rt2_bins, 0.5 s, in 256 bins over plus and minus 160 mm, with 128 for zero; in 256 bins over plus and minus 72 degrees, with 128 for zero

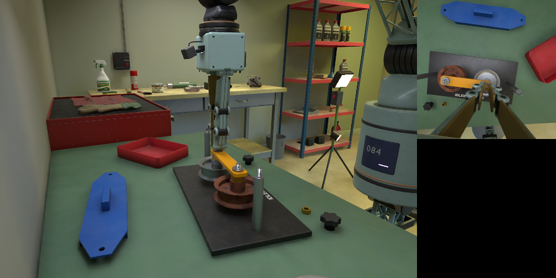R 801 -3 127, 0 0 -100, -19 -98 0, 15. Camera 1119 573 314, -43 -86 -28, -89 45 0

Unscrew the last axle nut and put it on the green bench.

0 128 128 128 128 128 127 217
